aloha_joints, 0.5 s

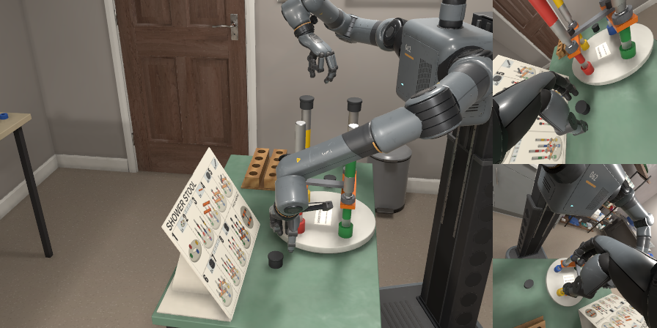R joints 22 79 5 132 136 -99 -60, 344 -214 410, 0 1 -100, -55 84 0, 49, tips 16 14 123, 27 79 124, 6 80 125, -13 40 66. L joints 75 64 -99 84 141 -46 -85, 550 235 120, 0 0 -100, -2 100 0, 58, tips 16 -9 124, 27 -84 125, 6 -84 124, -13 -41 67. Torso joints 713. Base. Camera 800 1314 916, -12 -88 -46, -99 15 -3
[1.301, 1.123, -1.734, 1.467, 2.462, -0.798, -1.483, 0.61, 0.016, -0.009, 0.124, 0.027, -0.084, 0.125, 0.006, -0.084, 0.124, -0.013, -0.041, 0.067, 0.385, 1.384, 0.080, 2.299, 2.377, -1.721, -1.051, 0.51, 0.016, 0.014, 0.123, 0.027, 0.079, 0.124, 0.006, 0.080, 0.125, -0.013, 0.040, 0.066, 0.713, 0.000, 0.000, 0.000]

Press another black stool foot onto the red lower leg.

[1.210, 0.924, -1.690, 1.293, 2.422, -0.752, -1.481, 0.61, 0.017, -0.009, 0.124, 0.026, -0.084, 0.125, 0.006, -0.085, 0.124, -0.013, -0.040, 0.066, -0.050, 1.401, 0.429, 2.098, 2.238, -1.736, -1.110, 0.51, 0.016, 0.013, 0.123, 0.027, 0.080, 0.124, 0.006, 0.080, 0.125, -0.013, 0.040, 0.066, 0.713, 0.000, 0.000, 0.000]
